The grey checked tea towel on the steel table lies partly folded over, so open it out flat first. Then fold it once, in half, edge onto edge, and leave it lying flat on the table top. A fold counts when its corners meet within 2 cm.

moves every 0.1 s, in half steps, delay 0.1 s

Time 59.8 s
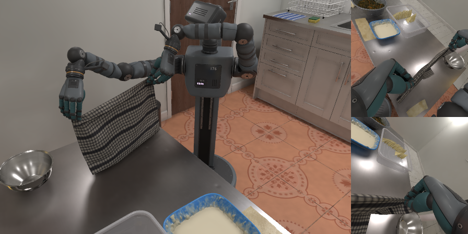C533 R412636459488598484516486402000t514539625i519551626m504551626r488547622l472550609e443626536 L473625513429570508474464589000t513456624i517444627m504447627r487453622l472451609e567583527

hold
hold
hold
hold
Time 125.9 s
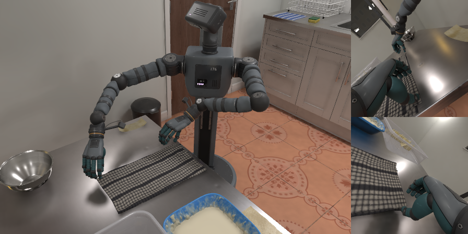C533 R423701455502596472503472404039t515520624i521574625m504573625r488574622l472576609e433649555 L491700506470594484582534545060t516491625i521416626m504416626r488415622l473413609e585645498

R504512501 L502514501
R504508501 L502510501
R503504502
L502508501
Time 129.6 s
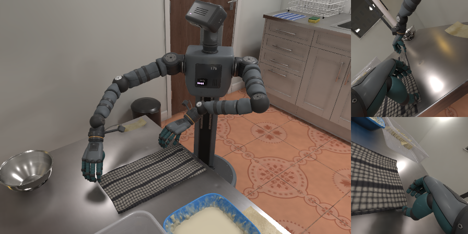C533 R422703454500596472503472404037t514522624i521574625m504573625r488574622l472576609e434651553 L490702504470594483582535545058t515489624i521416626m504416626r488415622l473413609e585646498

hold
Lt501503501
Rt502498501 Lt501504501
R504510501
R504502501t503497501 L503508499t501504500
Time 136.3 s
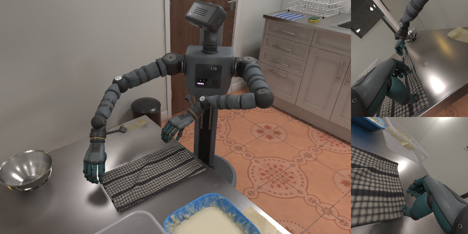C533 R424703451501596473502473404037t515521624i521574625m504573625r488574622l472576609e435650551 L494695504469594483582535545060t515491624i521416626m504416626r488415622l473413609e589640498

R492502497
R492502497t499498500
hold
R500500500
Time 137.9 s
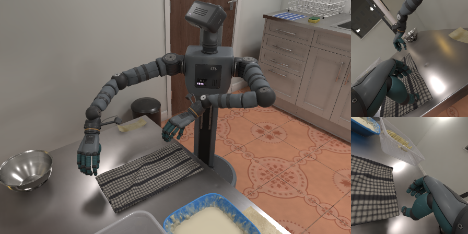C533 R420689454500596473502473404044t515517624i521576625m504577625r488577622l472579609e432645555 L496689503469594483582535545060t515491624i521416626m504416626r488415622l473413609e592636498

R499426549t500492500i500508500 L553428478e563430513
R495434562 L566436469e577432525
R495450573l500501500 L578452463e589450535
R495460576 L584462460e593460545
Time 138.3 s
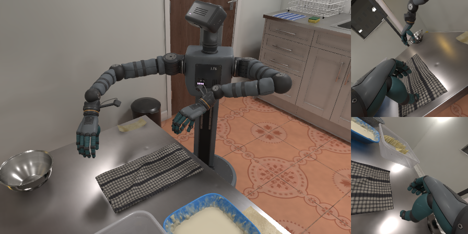C533 R419676467500596473502473404059t515510624i521584625m504584625r488585622l473586609e428639568 L510676496469594483582535545060t515491624i521416626m504416626r488415622l473413609e610622503

R495464576 L584466460
R495470569 L574470465
R496474557 L560474470
R496480546 L547480476
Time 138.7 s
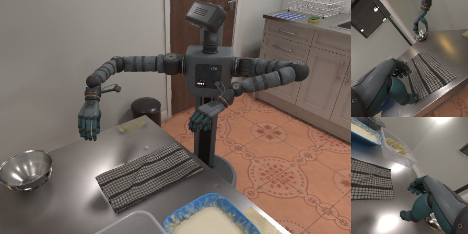C533 R418669482500596473502473404060t515509624i521584625m504584625r488585622l473587609e427635583 L526669488469594483582535545060t515491624i521416626m504416626r488415622l473413609e626615514

R497484534 L538486482
R500492519 L523492491
hold
hold
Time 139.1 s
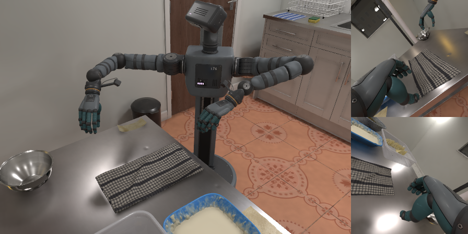C533 R417667486500596473503473404060t515509624i521584625m504584625r488585622l473587609e428634587 L531667485469594483582535545060t515491624i521416626m504416626r488415622l473413609e629613518

hold
hold
hold
L502502504
hold
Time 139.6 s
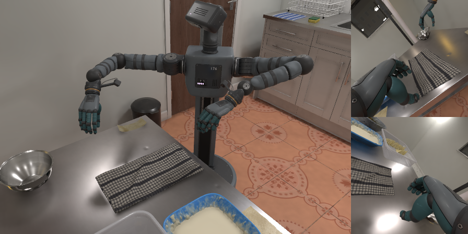C533 R417667486500596473503473404060t515509624i521584625m504584625r488585622l473587609e428634587 L531667486469594483582535545060t515491624i521416626m504416626r488415622l473413609e629613518

hold
hold
hold
hold
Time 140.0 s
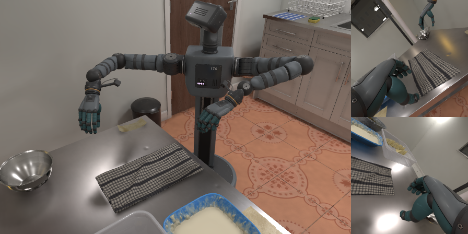C533 R417667486500596473502473404060t515509624i521584625m504584625r488585622l473587609e428634587 L531667486469594483582535545060t515491624i521416626m504416626r488415622l473413609e629613518

hold
hold
hold
hold
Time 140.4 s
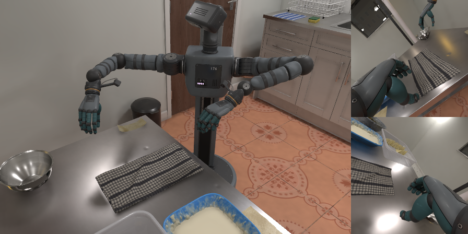C533 R417667486500596473503473404060t515509624i521584625m504584625r488585622l473587609e428634587 L531667486469594483582535545060t515491624i521416626m504416626r488415622l473413609e629613518

done
